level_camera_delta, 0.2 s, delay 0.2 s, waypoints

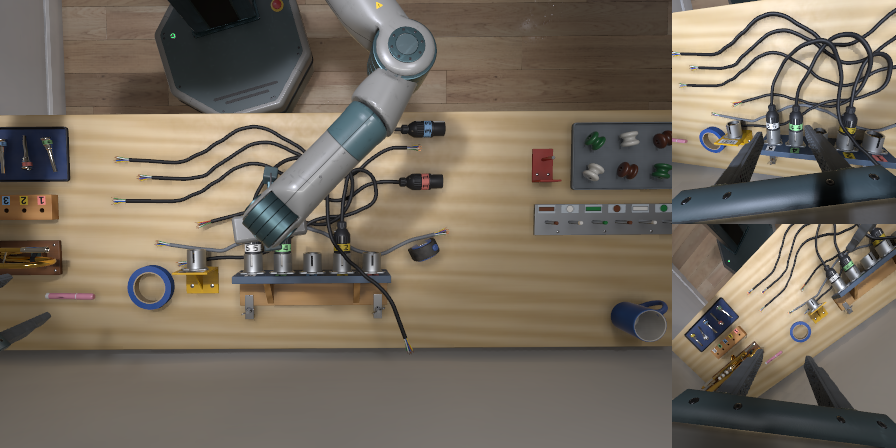R -513 698 -160, -8 100 1, 67 6 -74, 75. L -148 933 -65, -17 97 -15, 97 19 13, 75. Base. Camera 1132, 0 100 -5, 100 0 0

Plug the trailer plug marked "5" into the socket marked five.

R501500500500500500500 L500499500500500500500 B500500500
